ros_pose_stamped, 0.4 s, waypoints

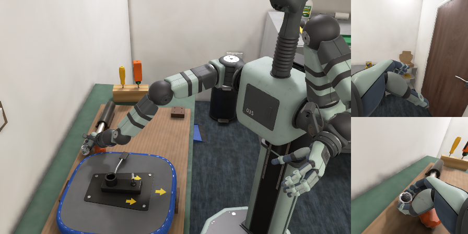R 591 -517 43, 57 -33 -75, -50 -86 0, 26, tips 13 15 104, 18 53 105, 4 54 105, -11 48 102. L 434 310 469, 75 -47 -47, -61 -76 -23, 81, tips 13 10 103, 18 -89 104, 3 -89 105, -11 -90 102. Base. Camera 944 594 992, -49 -65 -58, -81 59 2
right_pose: {position: {x: 0.5914, y: -0.5171, z: 0.0428}, orientation: {x: 0.904, y: -0.244, z: 0.338, w: 0.093}}
right_gripper: {position: 0.0257}
right_thumb: {thumb_x: 0.0133, thumb_y: 0.0154, thumb_z: 0.1044}
right_index: {index_x: 0.0180, index_y: 0.0532, index_z: 0.1054}
right_middle: {middle_x: 0.0036, middle_y: 0.0542, middle_z: 0.1053}
right_ring: {ring_x: -0.0108, ring_y: 0.0477, ring_z: 0.1022}
left_pose: {position: {x: 0.4337, y: 0.3099, z: 0.4690}, orientation: {x: 0.787, y: -0.342, z: 0.507, w: 0.076}}
left_gripper: {position: 0.0806}
left_thumb: {thumb_x: 0.0126, thumb_y: 0.0103, thumb_z: 0.1033}
left_index: {index_x: 0.0178, index_y: -0.0890, index_z: 0.1043}
left_middle: {middle_x: 0.0033, middle_y: -0.0895, middle_z: 0.1053}
left_ring: {ring_x: -0.0106, ring_y: -0.0901, ring_z: 0.1021}
base: {forward: 0.0000, left: 0.0000, turn_left: 0.000}

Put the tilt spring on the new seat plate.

right_pose: {position: {x: 0.5904, y: -0.5101, z: 0.0728}, orientation: {x: 0.904, y: -0.244, z: 0.338, w: 0.093}}
right_gripper: {position: 0.0115}
right_thumb: {thumb_x: 0.0139, thumb_y: 0.0312, thumb_z: 0.1014}
right_index: {index_x: 0.0173, index_y: 0.0438, index_z: 0.1025}
right_middle: {middle_x: 0.0031, middle_y: 0.0478, middle_z: 0.1032}
right_ring: {ring_x: -0.0107, ring_y: 0.0471, ring_z: 0.1020}
left_pose: {position: {x: 0.4337, y: 0.3097, z: 0.4690}, orientation: {x: 0.787, y: -0.341, z: 0.508, w: 0.075}}
base: {forward: -0.0001, left: -0.0001, turn_left: 0.000}
